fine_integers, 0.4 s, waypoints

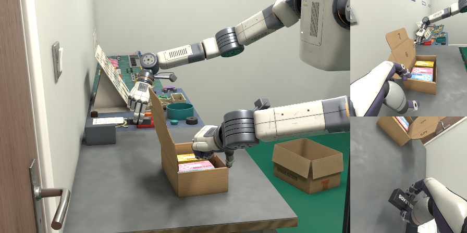R 638 -371 79, 26 -4 -97, 16 99 0, 29, tips 15 25 124, 24 69 125, 6 70 125, -10 42 56, -22 41 51. L 447 236 153, -21 -51 -84, -66 71 -26, 57, tips 14 -11 124, 23 -82 126, 6 -83 125, -10 -40 67, -21 -39 60. Base. Camera 644 1303 582, -8 -95 -28, -100 9 -2
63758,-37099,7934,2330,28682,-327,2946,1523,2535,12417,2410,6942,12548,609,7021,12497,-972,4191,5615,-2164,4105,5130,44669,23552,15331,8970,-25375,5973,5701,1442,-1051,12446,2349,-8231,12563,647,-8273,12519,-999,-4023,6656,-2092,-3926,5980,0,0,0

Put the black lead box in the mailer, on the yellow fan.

59037,-30234,10595,1104,28747,-208,1499,1626,3564,12204,2344,6323,12426,561,6580,12377,-1055,4262,5554,-2121,4085,5157,44734,23550,15269,8970,-25370,5969,5712,1450,-1032,12445,2346,-8252,12563,642,-8254,12521,-1011,-3932,6720,-2137,-3865,5982,2,-79,-2
